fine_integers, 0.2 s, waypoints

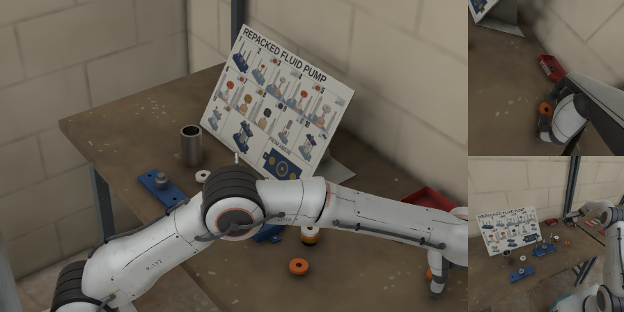R 744 -225 3, 2 2 -100, 77 63 2, 17, tips 25 40 154, 24 94 156, 9 64 90, -14 60 80, -31 59 72. Base. Camera -153 -884 1104, 41 68 -60, 86 -52 0
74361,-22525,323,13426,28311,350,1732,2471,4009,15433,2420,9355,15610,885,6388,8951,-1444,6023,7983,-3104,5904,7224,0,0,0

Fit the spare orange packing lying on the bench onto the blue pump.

74062,-21238,2780,13404,28255,466,259,2516,4847,15170,2544,8483,15313,887,6403,8973,-1447,6159,7911,-3040,5898,7207,-34,14,0
